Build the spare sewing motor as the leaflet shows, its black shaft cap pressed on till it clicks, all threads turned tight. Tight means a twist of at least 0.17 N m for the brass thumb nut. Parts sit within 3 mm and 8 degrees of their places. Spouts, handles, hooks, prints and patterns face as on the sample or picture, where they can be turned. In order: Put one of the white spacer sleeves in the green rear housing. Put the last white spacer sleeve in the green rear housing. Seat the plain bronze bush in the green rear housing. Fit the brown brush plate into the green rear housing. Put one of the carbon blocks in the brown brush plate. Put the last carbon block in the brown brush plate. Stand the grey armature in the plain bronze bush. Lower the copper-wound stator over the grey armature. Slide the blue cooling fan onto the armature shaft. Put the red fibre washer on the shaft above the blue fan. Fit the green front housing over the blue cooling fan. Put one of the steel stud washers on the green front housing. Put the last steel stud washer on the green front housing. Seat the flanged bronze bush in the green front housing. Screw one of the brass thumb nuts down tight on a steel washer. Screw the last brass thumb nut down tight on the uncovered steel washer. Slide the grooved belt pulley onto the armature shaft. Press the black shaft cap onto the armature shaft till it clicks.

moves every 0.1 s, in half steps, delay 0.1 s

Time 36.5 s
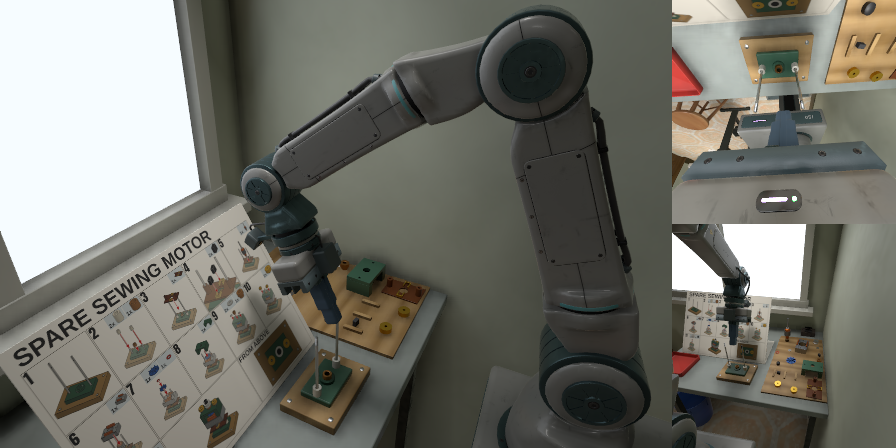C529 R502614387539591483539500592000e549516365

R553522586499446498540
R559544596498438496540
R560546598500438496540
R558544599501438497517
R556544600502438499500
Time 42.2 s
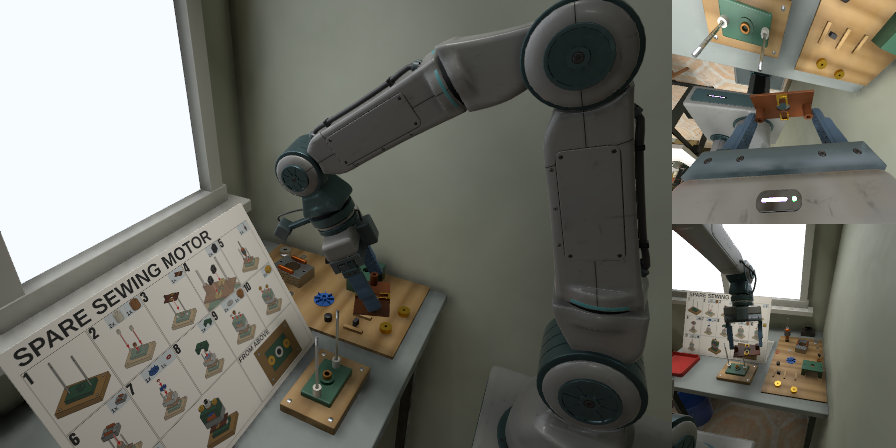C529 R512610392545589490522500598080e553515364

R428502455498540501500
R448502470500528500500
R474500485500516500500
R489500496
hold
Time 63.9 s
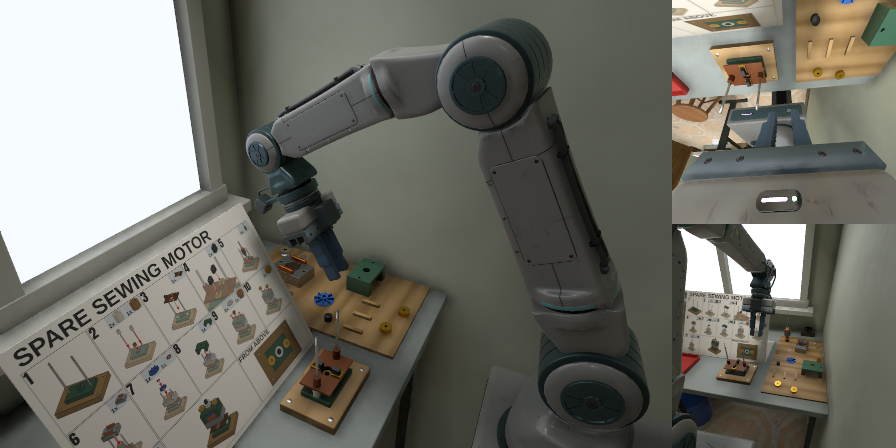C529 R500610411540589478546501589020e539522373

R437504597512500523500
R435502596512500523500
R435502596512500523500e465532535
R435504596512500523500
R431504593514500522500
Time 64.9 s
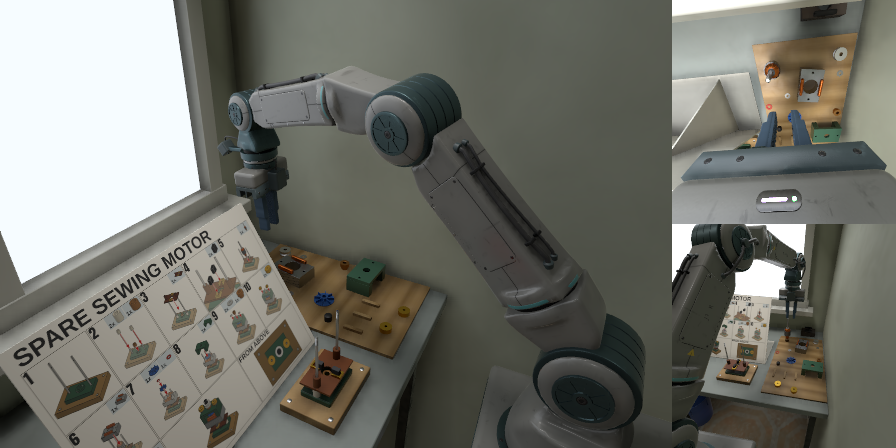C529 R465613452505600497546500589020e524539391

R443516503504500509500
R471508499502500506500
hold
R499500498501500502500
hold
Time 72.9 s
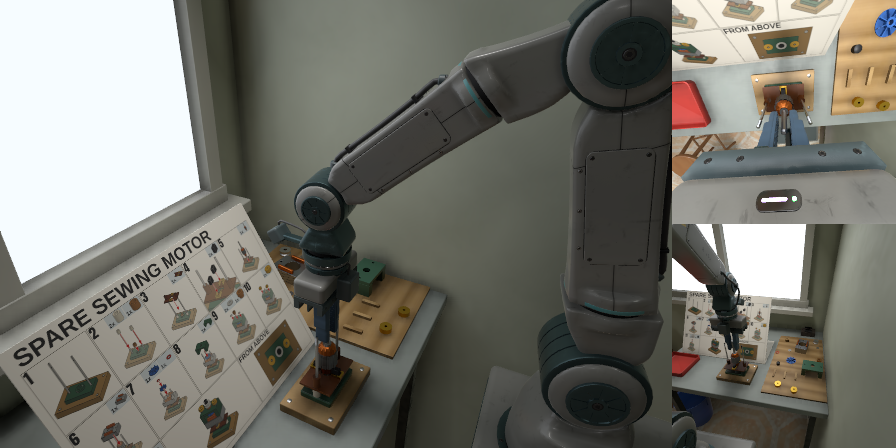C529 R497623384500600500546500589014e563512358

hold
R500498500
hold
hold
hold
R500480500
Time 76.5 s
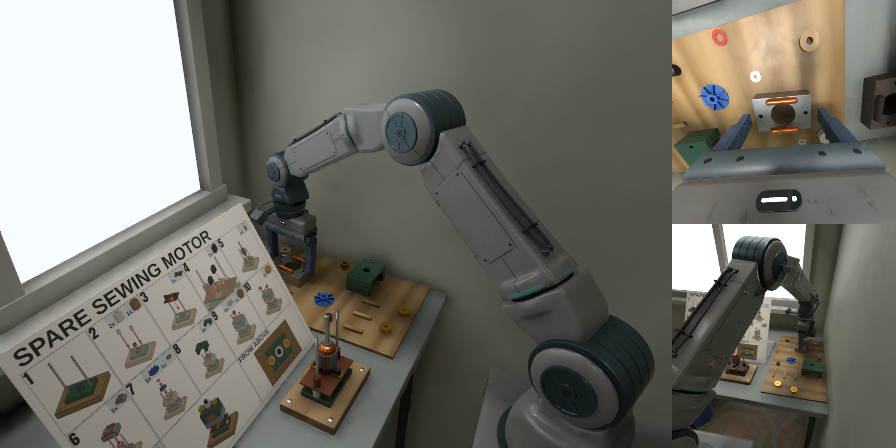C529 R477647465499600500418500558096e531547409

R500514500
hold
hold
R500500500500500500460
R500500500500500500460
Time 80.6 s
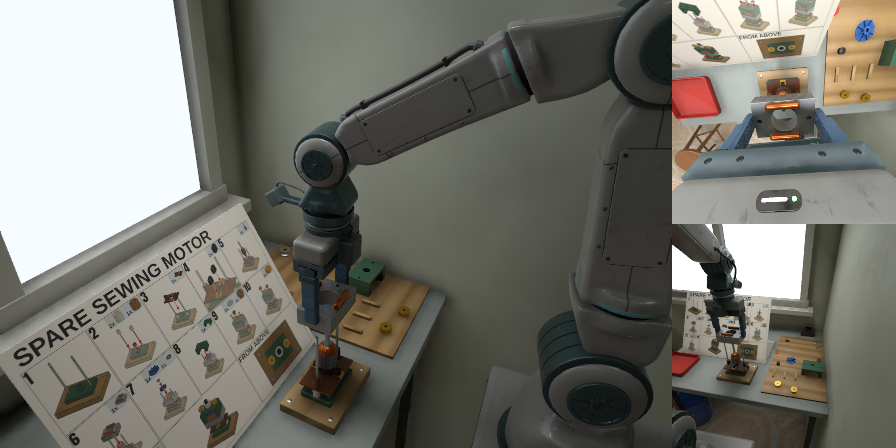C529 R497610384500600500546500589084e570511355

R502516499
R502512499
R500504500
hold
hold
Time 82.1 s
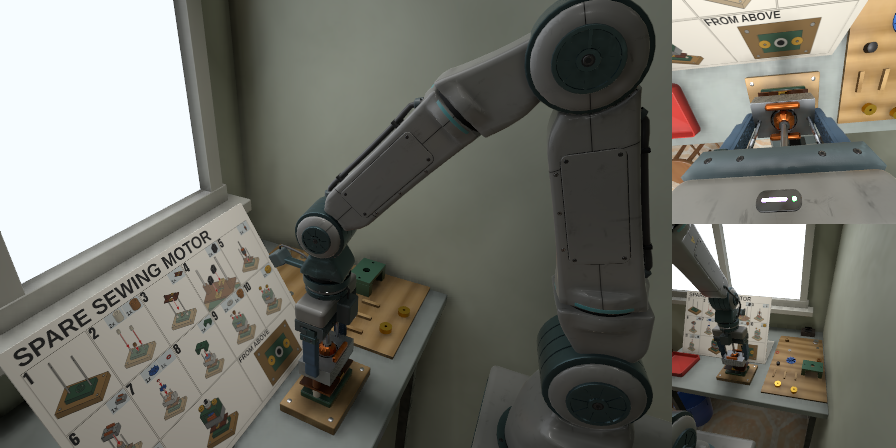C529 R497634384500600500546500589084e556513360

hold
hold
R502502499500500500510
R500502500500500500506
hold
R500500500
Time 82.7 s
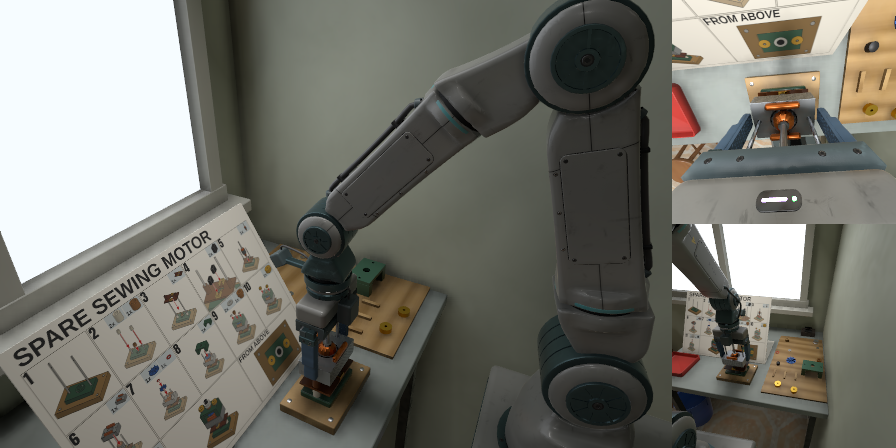C529 R497634384499600500546501589090e556513360

hold
hold
hold
R500480500
R500456500
R500426500
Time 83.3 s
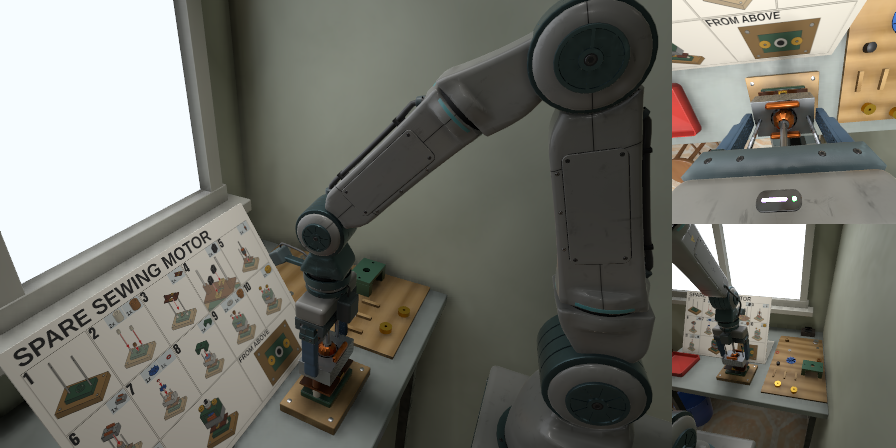C529 R497630384500600500546500589090e559513359

R501408502
R500398511
R500404524500498500500
R498442555500494500500
R496486587500490500464
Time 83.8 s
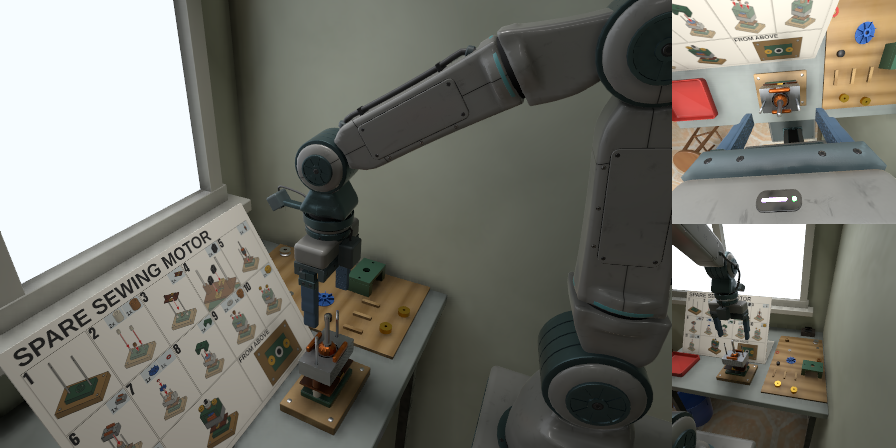C529 R497608389499600500544500590090e570511356

R495530598499488498500
R495554594500488500500
R495570585500488500500
R496576580500490500500
R497580578502490499500
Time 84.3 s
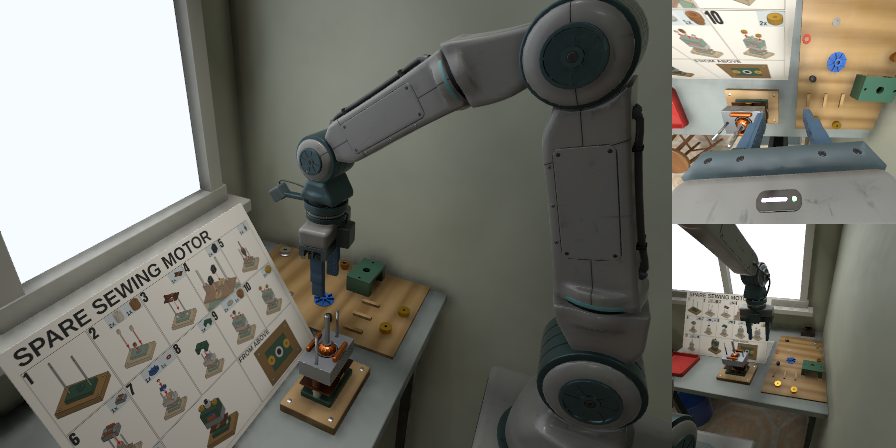C529 R496621413500600499535501594054e555515367

R497580578503490501500
R497578578501490502500
R496572580500490500500
R496564582500490500500
R496554582503490501500
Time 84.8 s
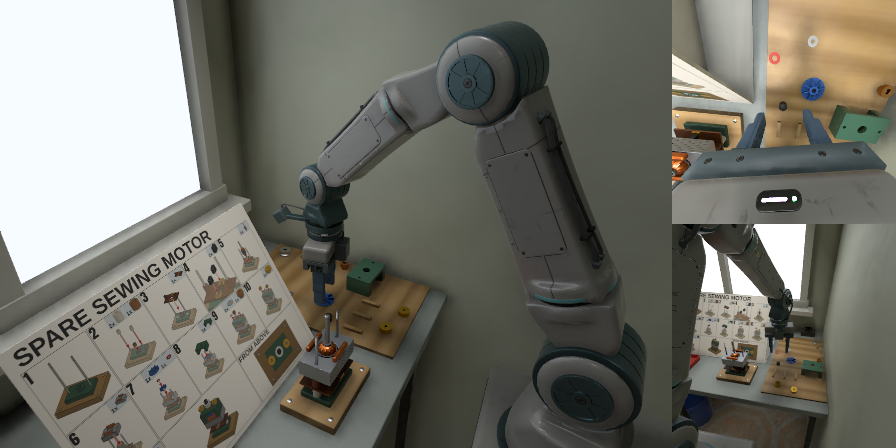C529 R495639431500600499527501596054e543522379

R499538568503492501500
R498524546500494500500
R499510522500496500500
hold
R500498500
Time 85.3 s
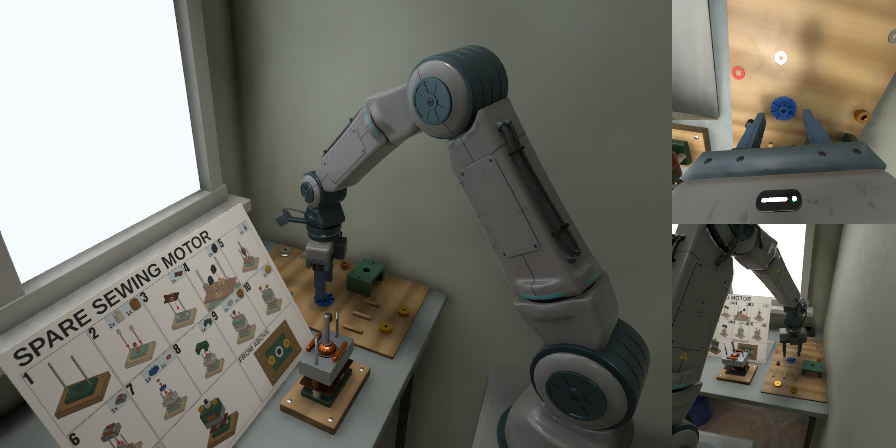C529 R495646444500600500522500598054e537530391

hold
R500502500
R500512500
R499522498
R500528500
R500526500
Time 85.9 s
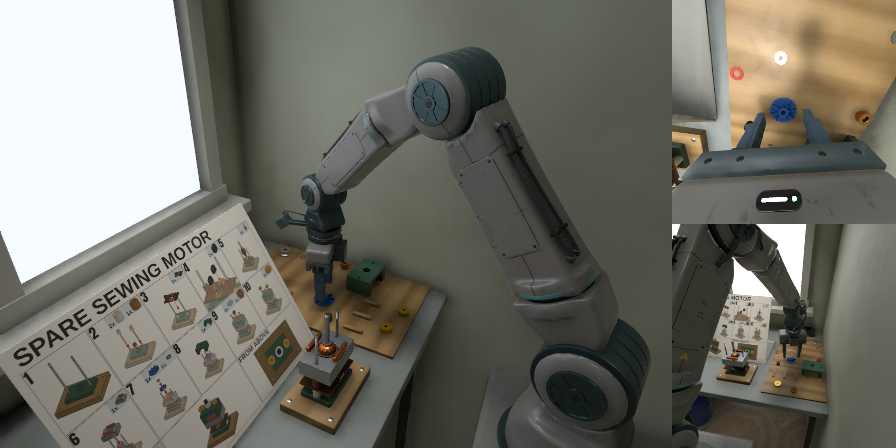C529 R495649444500600500522500598054e535531392

R500522500
R500518500
R500510500
R500504500
hold
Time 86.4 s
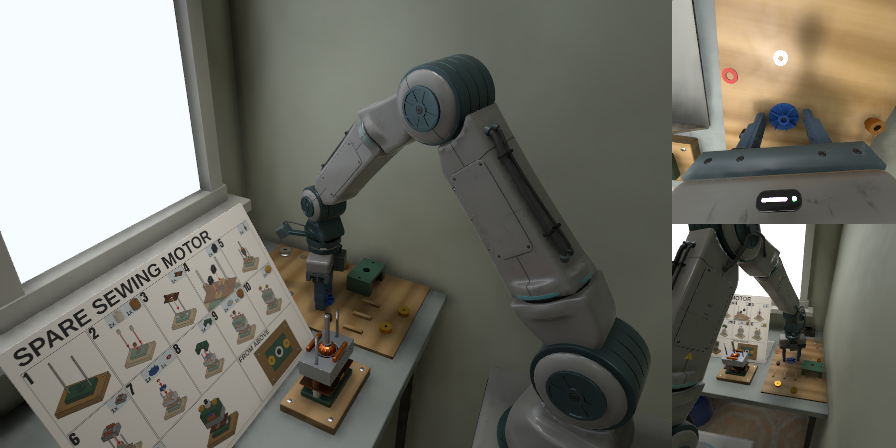C529 R495654444500600500522500598054e534533394

R500500500500500500460
R500500500500500500460
R500500500500500500460
R500500500500500500490
R500500500500500500490
R500500500500500500490
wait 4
R500480500
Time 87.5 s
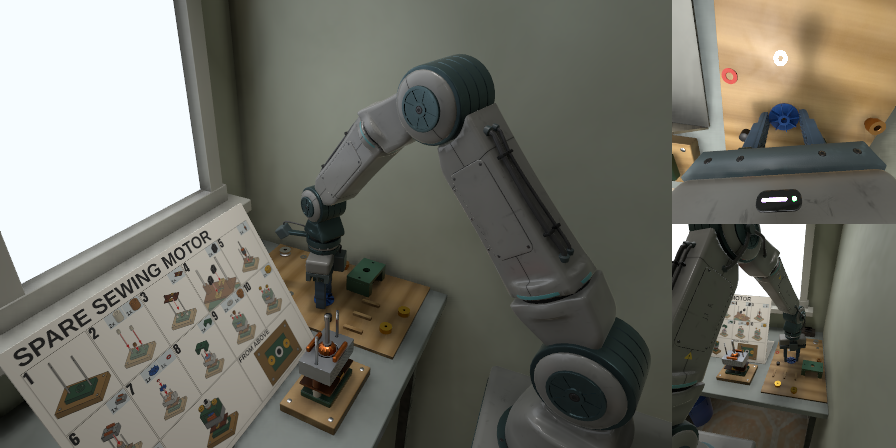C529 R495654444500600500522500598043e534533394

R499460494
R502442469500496500500
R503440437500492500500
R505438415500488500500
R505440406500488500500
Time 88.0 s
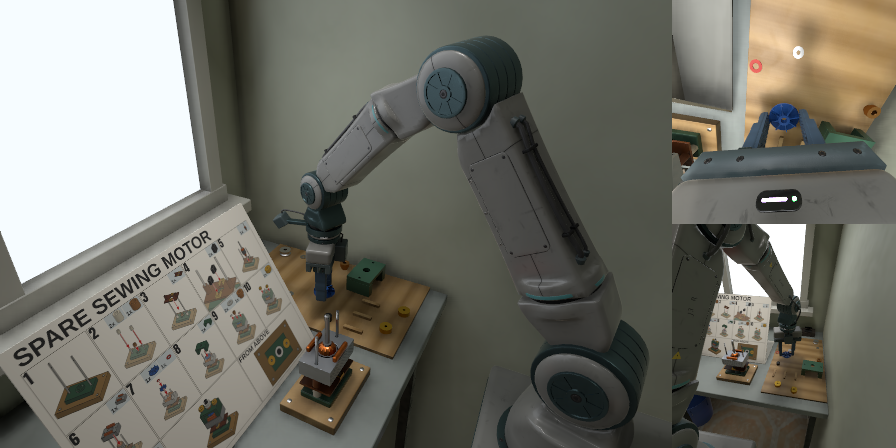C529 R495640433499600500517500599043e541524383

R503434407499490498500
R503428411499490498500
R503422416497490499500
R505420417498488501500
R503422416500488500500
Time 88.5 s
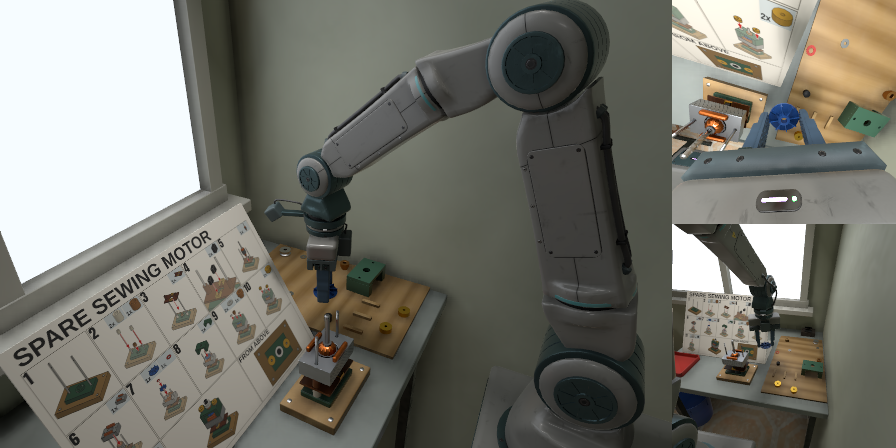C529 R496622410499600500507500600043e556514366

R504426413500488500500
R503440407499488498500
R503456407499490498500
R503478422499492498500
R502492445498494501500
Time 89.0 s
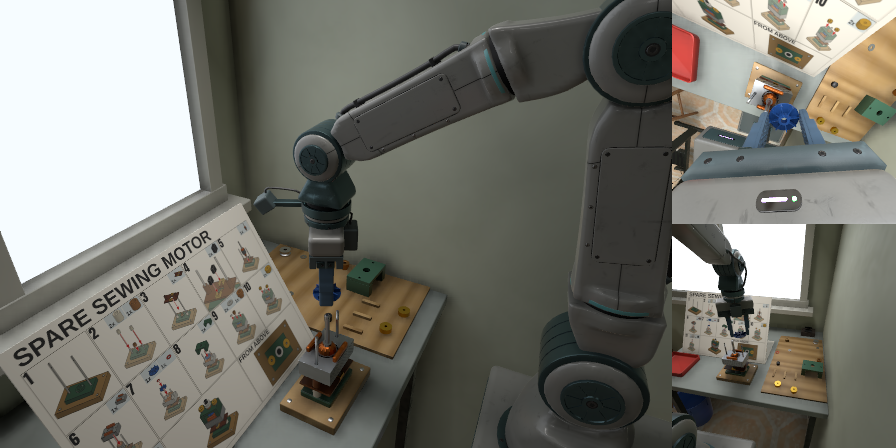C529 R497608389500600501498499600043e568511357

R501498471498496501500
hold
hold
hold
R500516500
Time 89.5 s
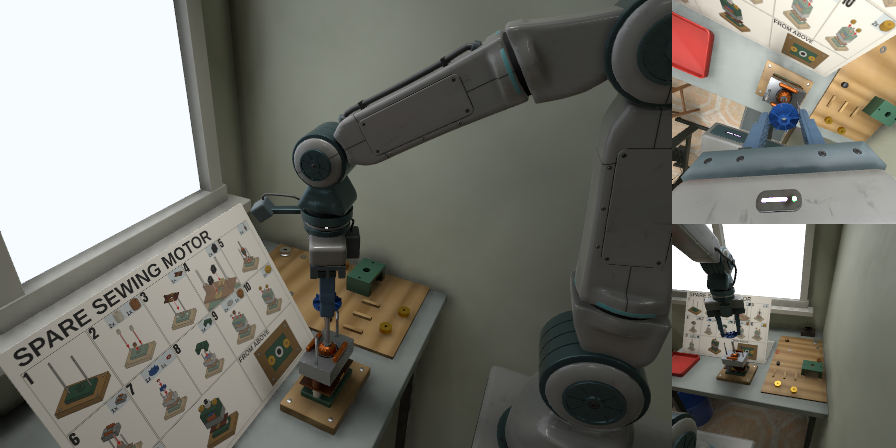C529 R497608384500600500496500600043e571511355

R500528500
R500530500
R501524502
R500526500
R500530500
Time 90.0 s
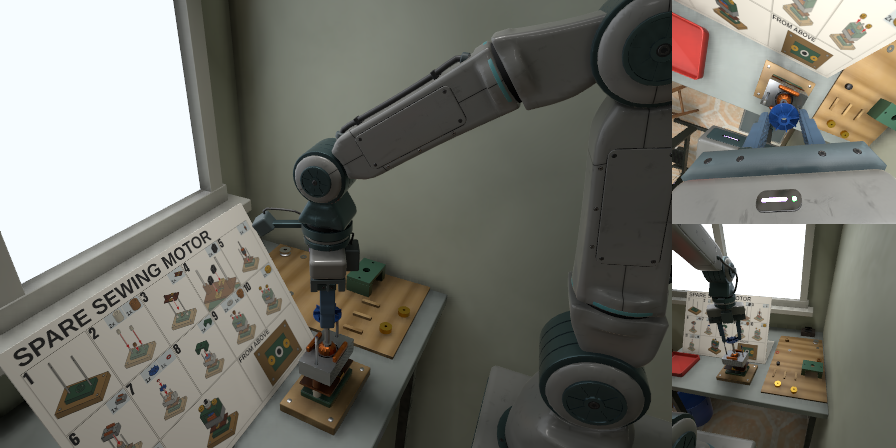C529 R497614384500600500496500600043e568511356

R502540499
R502552499
R500556500
R500554500
R502548499
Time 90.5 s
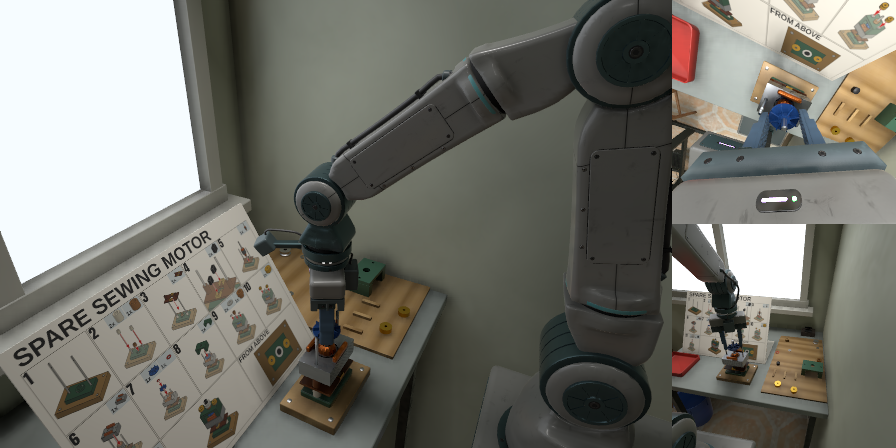C529 R497624384500600500496500600043e563512358

R502540499
R502528499
hold
hold
R500508500
R500502500499500498510
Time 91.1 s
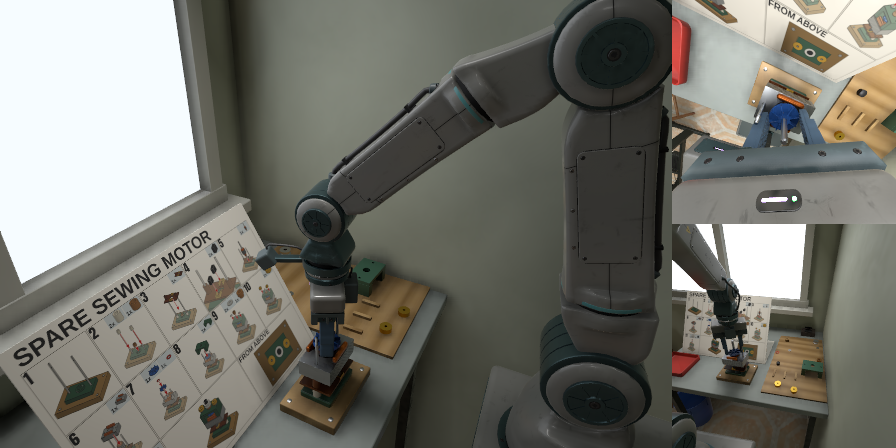C529 R497627384499600500496500600043e561512359

R500502500499500498507
hold
hold
hold
hold
R501480502
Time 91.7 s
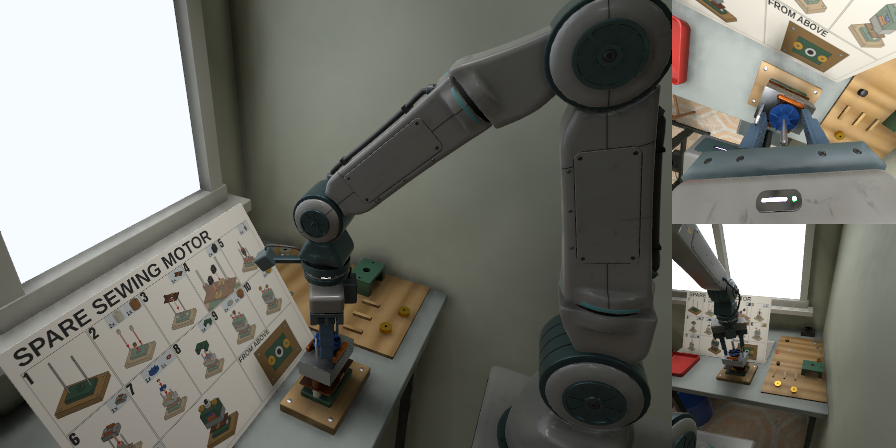C529 R497628384500600500496500600050e560512359

R501458502
R500428500
R502414504501498502500
R513420529501496502500
R525444559500492504500
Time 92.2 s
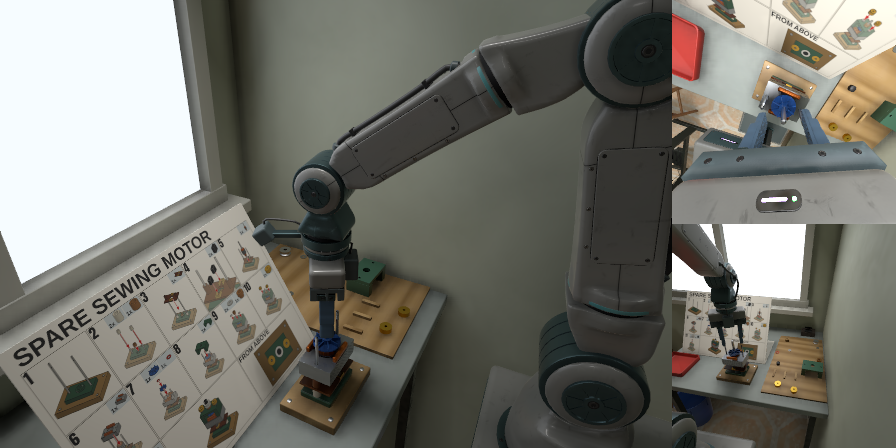C529 R497613385499600500495500600050e570511356

R528480584499488507500
R521512593498484510479
R501542593498480512500
R483558586498478512500
R471568578499478513500
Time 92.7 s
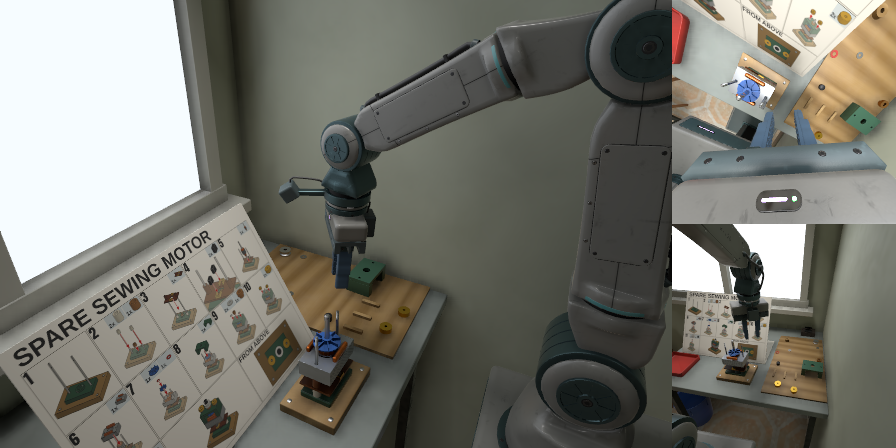C529 R501613406492600498482500598029e565512362

R467572575497478514500
R466574573496476515500
R463574571496476515500
R456574565496476515500
R446570556495476513500
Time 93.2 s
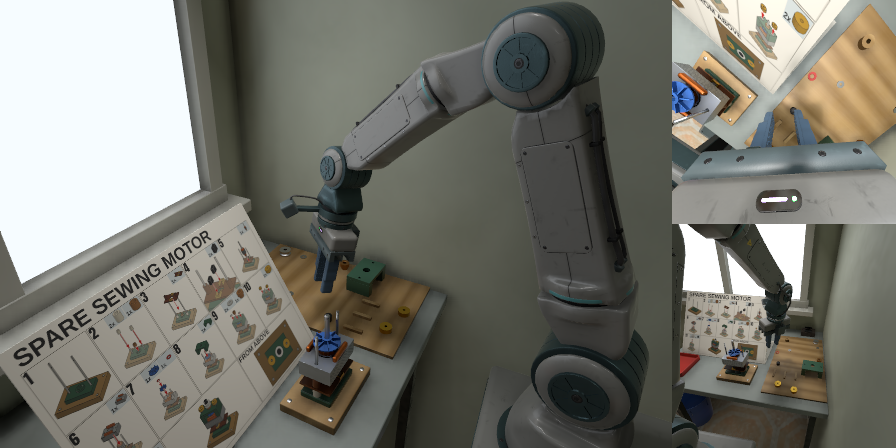C529 R494630423482598493464501593029e552518376

R433564538495478513500
R425552517496480511500e449548553
R432534499497486508500e458536529
R448520492498492505500
R475508493500496504500
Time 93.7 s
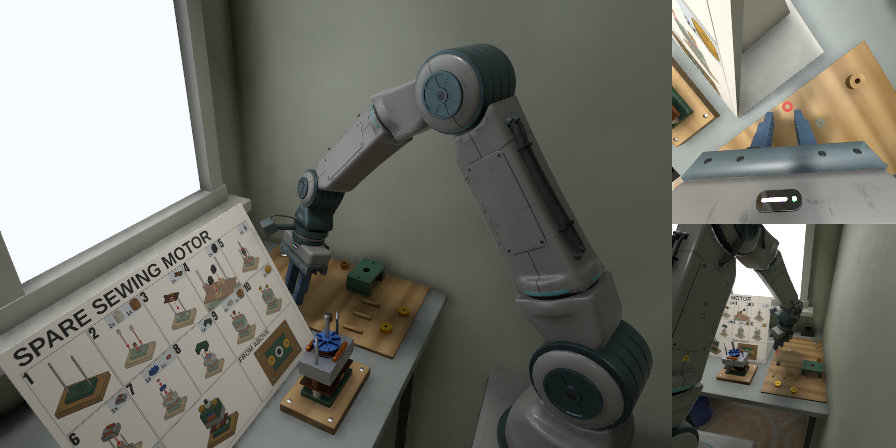C529 R477645432475595484448500585029e537531393

hold
hold
R500500500
R498502501
R498518501
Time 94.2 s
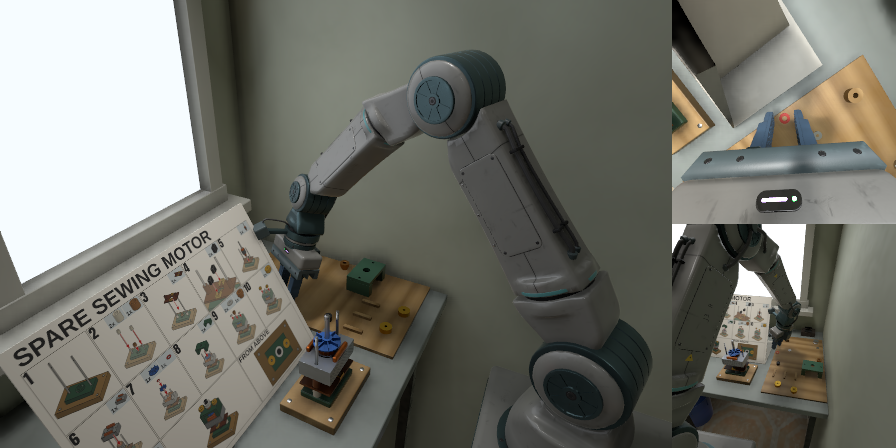C529 R475646431473595484447499585029e537531394

R500534500
R502538499
R500530500
R500516500
R500506500
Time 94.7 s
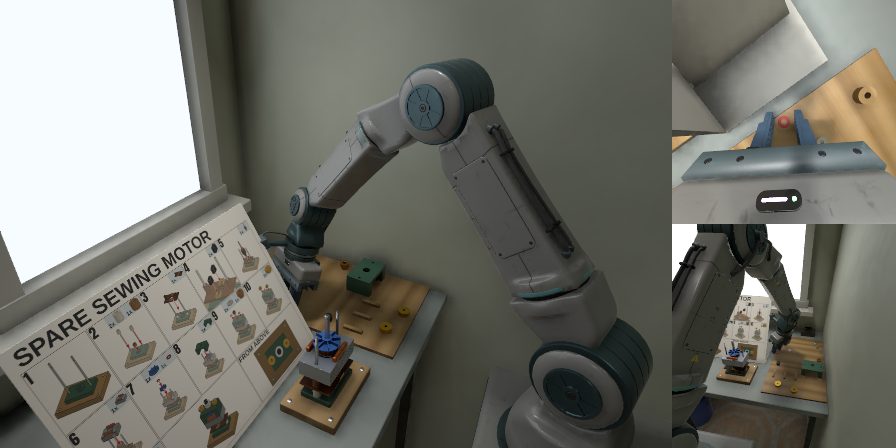C529 R475653431473595484447500585029e535534397

hold
R500502500500500500486
hold
hold
hold
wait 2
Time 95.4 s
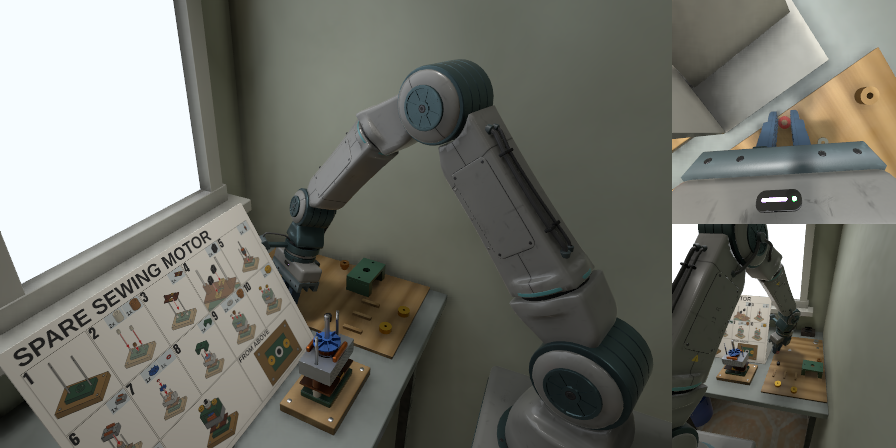C529 R475653431473595484447500585018e535535397

R500484500
R504464500500502500500
R527446506500508500500
R552440508499518498500
R570438500500530500500
R574438481500540500500
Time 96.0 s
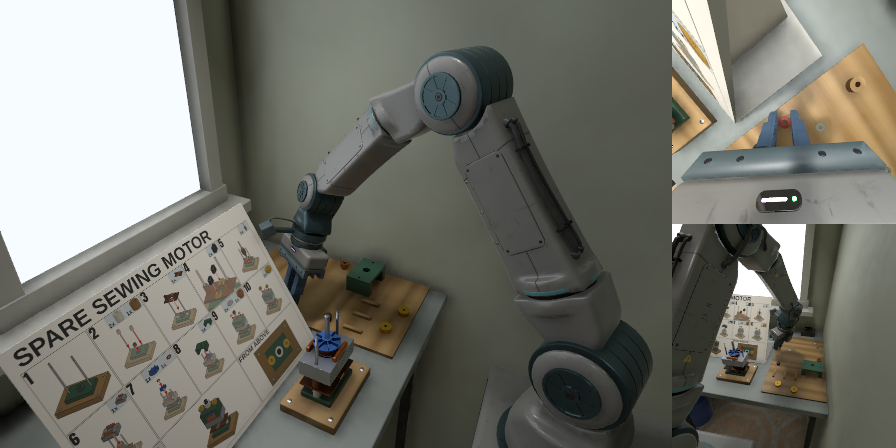C529 R481642432472595486454500589018e544526390

R564436457500546500500
R548432440499548498500
R537430429499546498500
R534430427499546498500
R534432427500548500500
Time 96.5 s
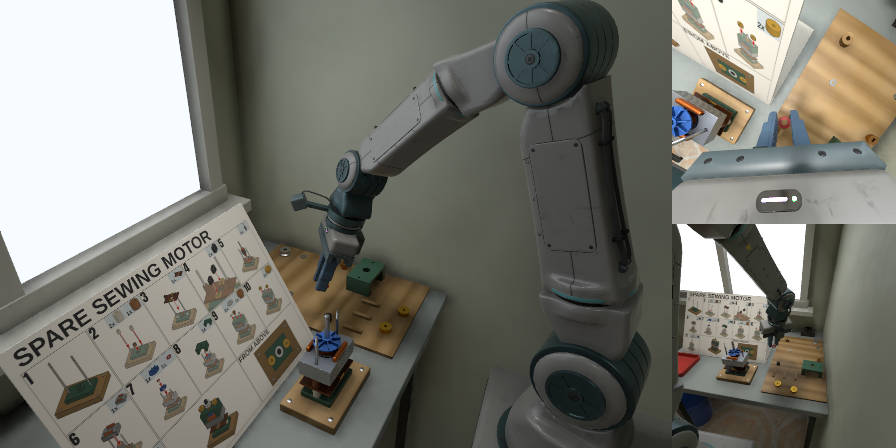C529 R495625419469595499493499600018e562513367

R531434426500548500500
R522440421498546501500
R508448414497544499500
R491466408499538498500
R477482412500532500500
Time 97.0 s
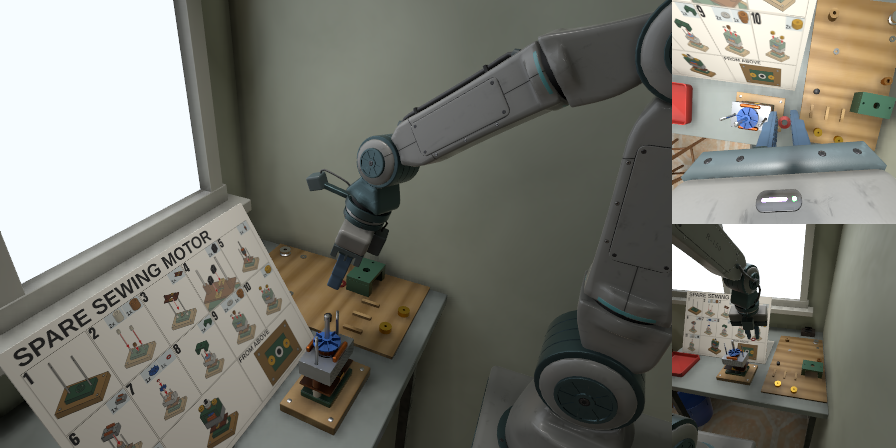C529 R500609398470595511533499595018e583510350

R474494431500524500500
R481500452498516501500
R490500476
hold
hold
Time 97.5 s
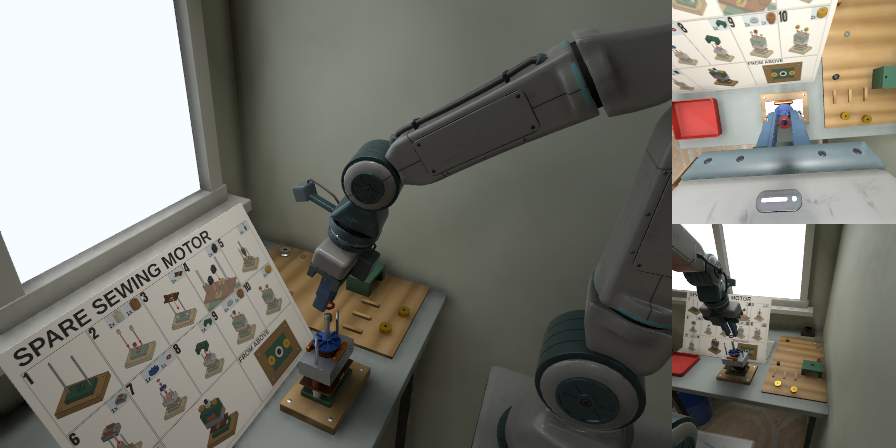C529 R495608385472595515546500589018e584510347

hold
R500514500
R500524500
R500526500
R501520502
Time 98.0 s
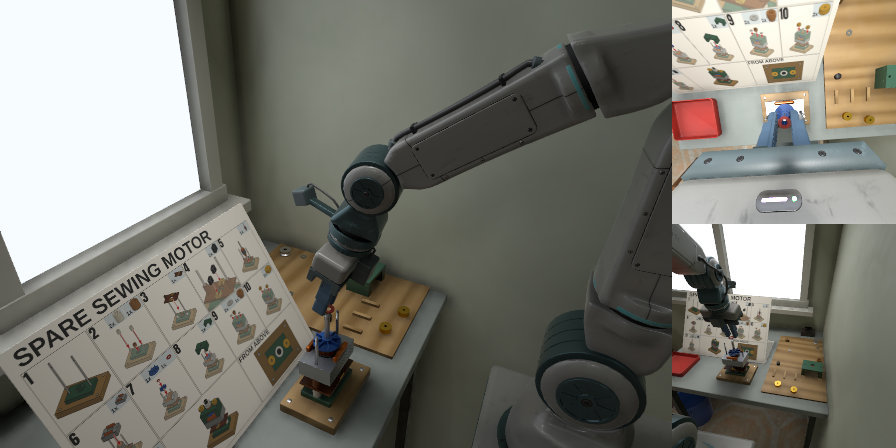C529 R495611385472595515546500589018e582510349

R501524502
R498532501
R500542500
R500548500
R500538500
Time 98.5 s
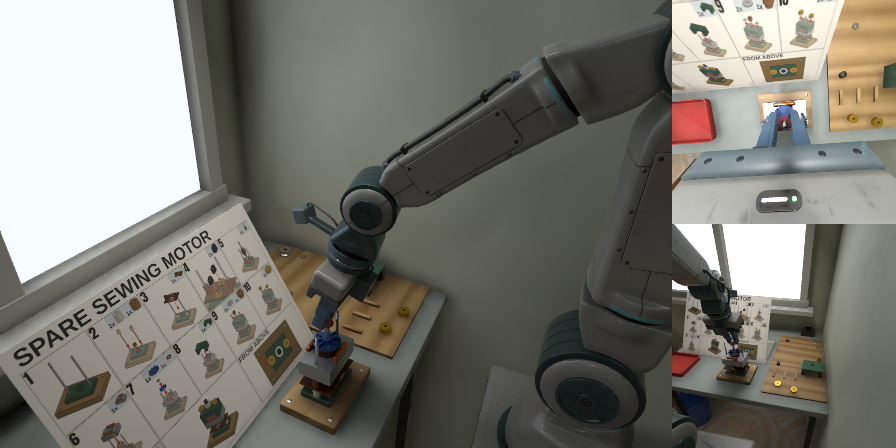C529 R495618385472595515546500589018e578510351

R500524500
R502510499
hold
hold
hold
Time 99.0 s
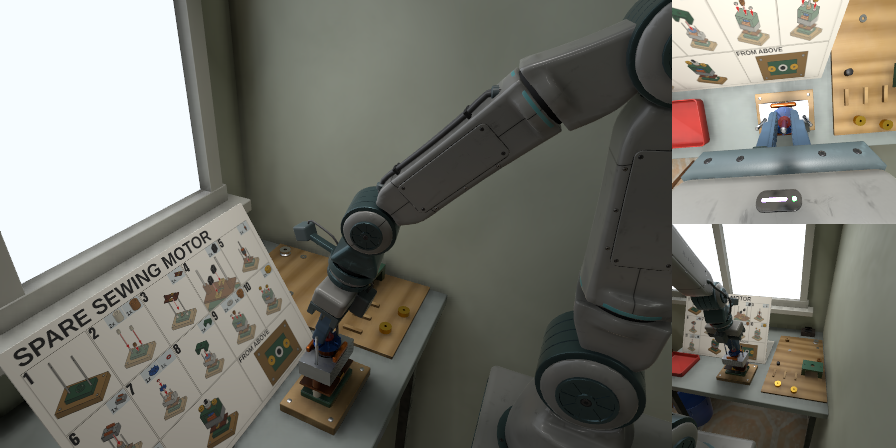C529 R496624385472595515546500589018e574510353

R500500500500500500510
R500500500500500500507
hold
hold
hold
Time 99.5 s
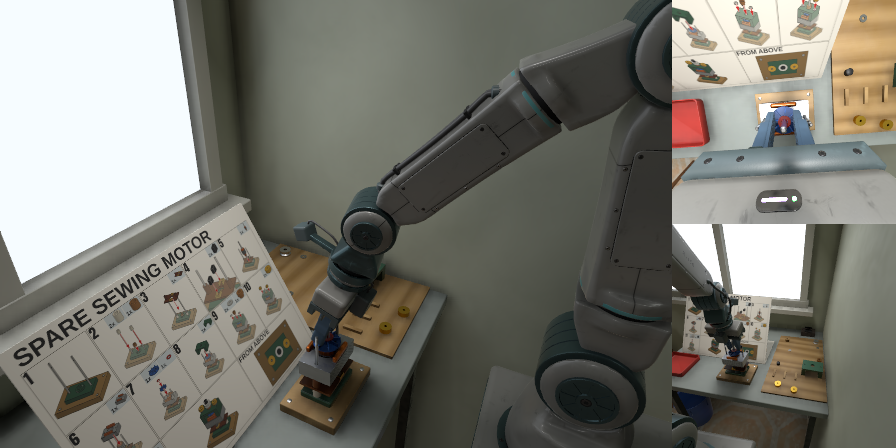C529 R496624385472595515546500589025e574510353

hold
R500480500
R500458500
R502430504500502500500
R503420512499506498540
R512448538498524496540
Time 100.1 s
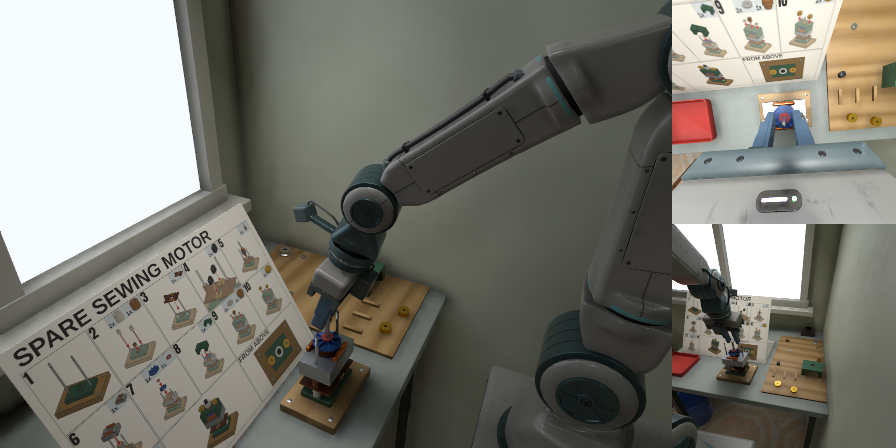C529 R496612386473595515548500588039e582510349

R521492569495542493529
R526528591492554491500
R530542598492560491500
R534548599492562492500
R534548599491562493500
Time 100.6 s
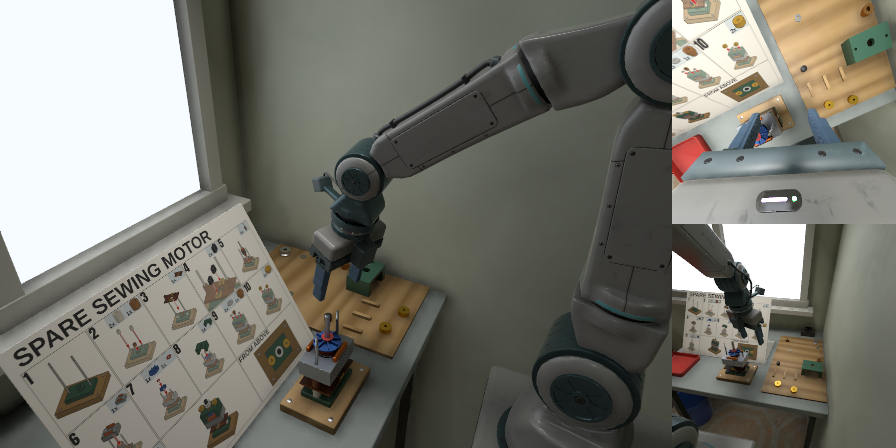C529 R503617407487598518582500558068e572511357

R531546598491562493500
R531546598489562496500
R531546596490562498500
R531546596488562498500
R529546597488560498500
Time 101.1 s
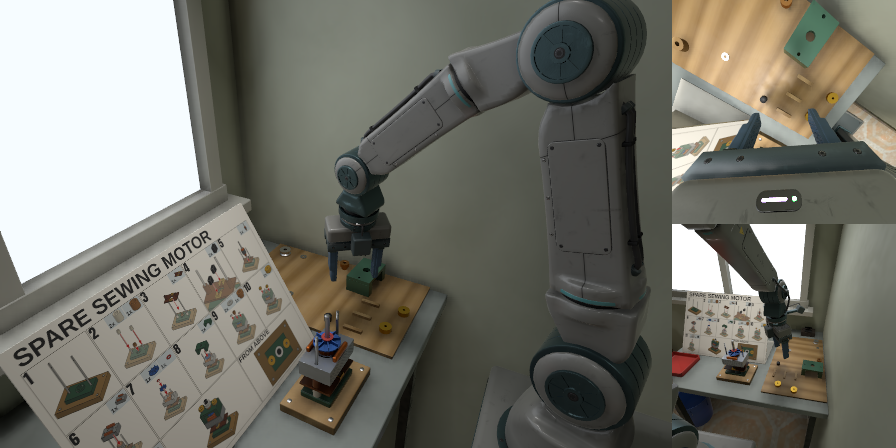C529 R511629432499599511600500506068e558515374

R528544595489560500500
R526542591490558502500
R524540586491556504500
R520534572493546503500
R514526553494534502500
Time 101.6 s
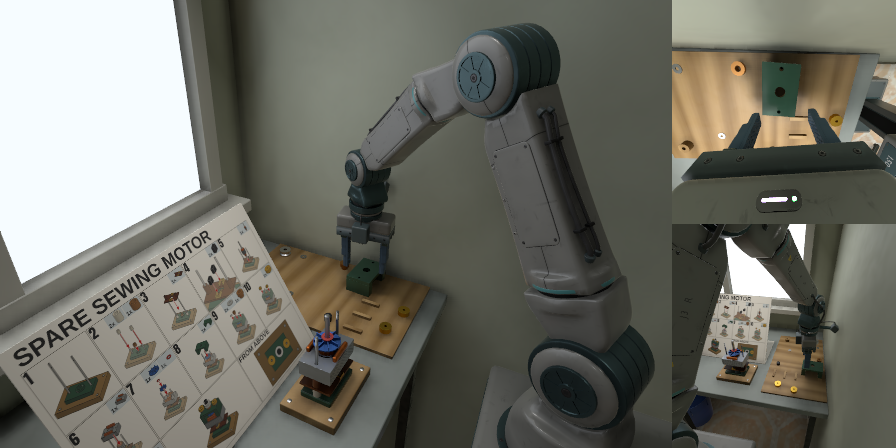C529 R518639455501600501590500457068e549525392

R507514527497518503500
R502504510
hold
hold
hold
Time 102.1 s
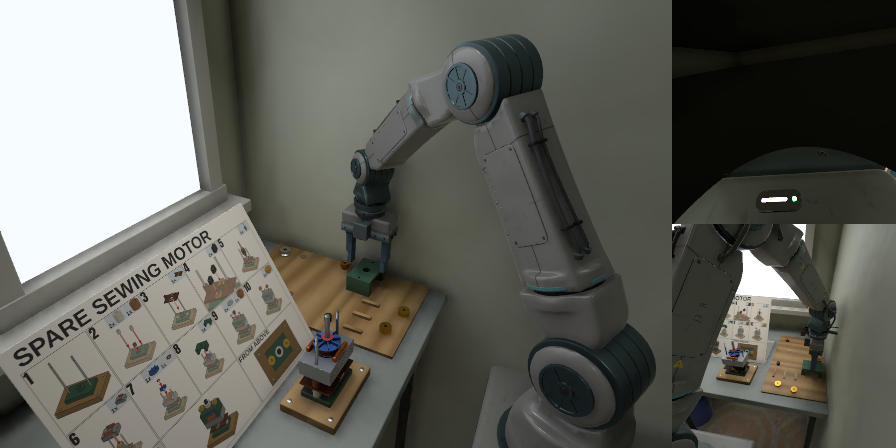C529 R519641458499600500587500450068e548527396

hold
R500512500
R500522500
R500528500
R500526500
R500526500
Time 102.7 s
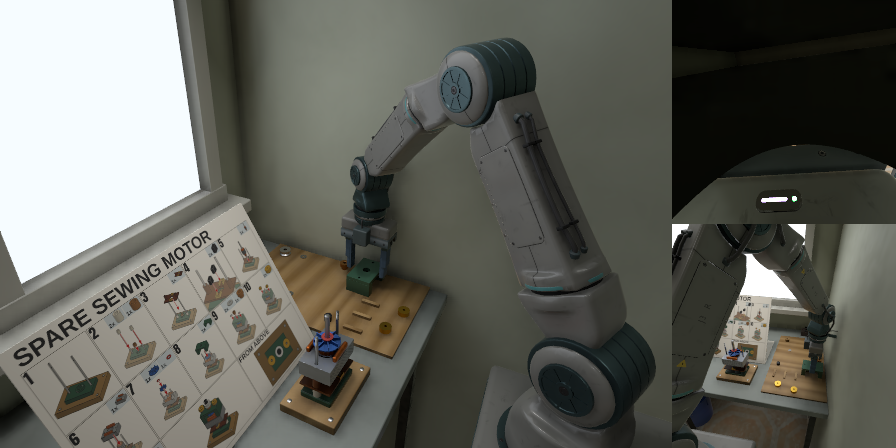C529 R519645458499600500587500450068e547528397

R500524500
hold
R500504500
hold
R500500500500502500460
R500500500500502500460
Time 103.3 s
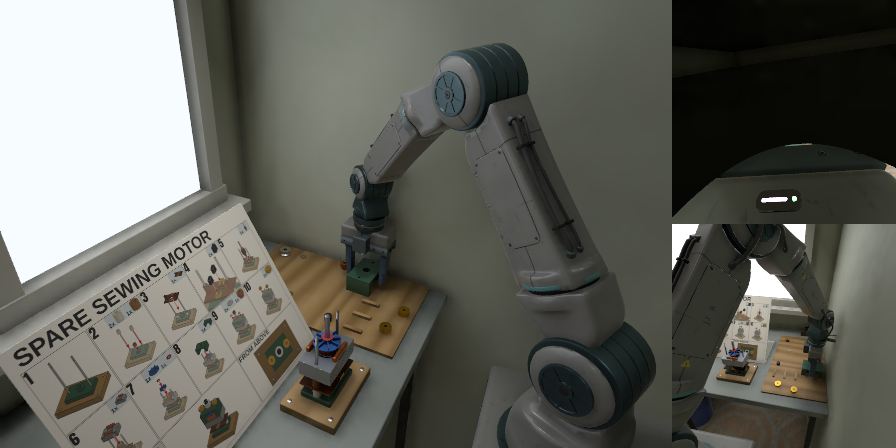C529 R519649458499600500587500450068e546530399

R500500500500500500460
R500500500500500500490
R500500500500500500490
R500500500500500500490
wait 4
R500480500
R499458494
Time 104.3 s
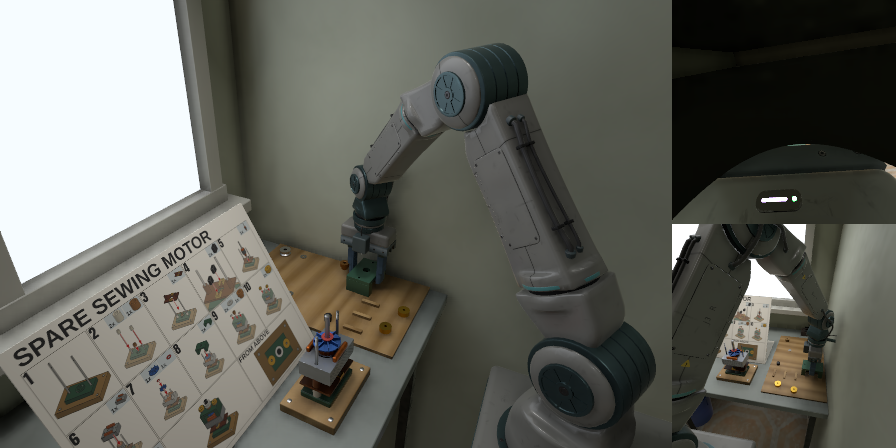C529 R519649458500600500586500449056e546530399

R492442466
R482442434500498500500
R473448407
R471452397499498498500
R471450399499498498500
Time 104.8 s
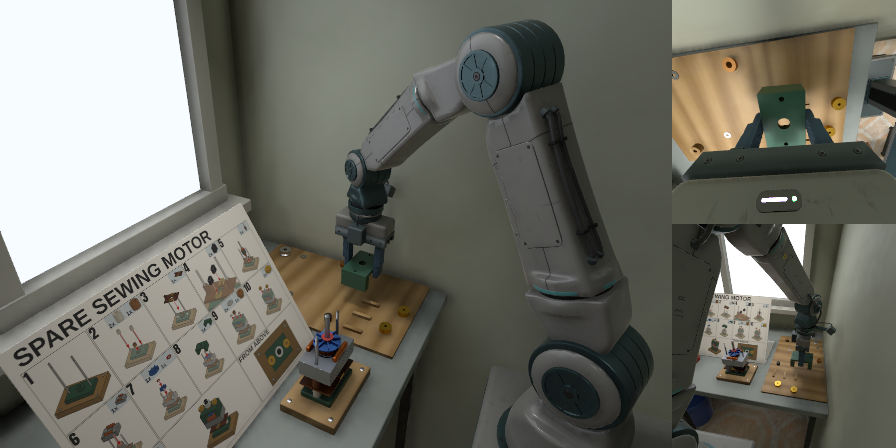C529 R514635441500600500587500450056e551520383

R473442403
R474434405500498500500
R475432406
R475430406498498501500
R475432406498498501500
